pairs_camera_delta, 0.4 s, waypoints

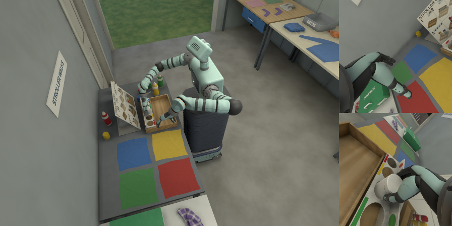R -199 -35 1663, 7 64 77, -1 77 -64, 46, tips 14 10 105, 18 69 105, 3 68 105. L -22 67 1193, 7 63 77, 97 -23 10, 81, tips 13 10 103, 18 -89 104, 3 -90 105. Base. Camera 1356, -7 -64 -77

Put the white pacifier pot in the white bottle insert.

R: position x=+1 y=+7 z=+9 rotation rx=+0.1 ry=+0.0 rz=+0.2 grip=-15 thumb thumb_x=+2 thumb_y=+28 thumb_z=-6 index index_x=+0 index_y=-17 index_z=-3 middle middle_x=+1 middle_y=-11 middle_z=-3 | L: position x=+0 y=+0 z=+0 rotation rx=+0.1 ry=+0.0 rz=+0.0 | base forward=+0 left=+0 turn_left=+0.0
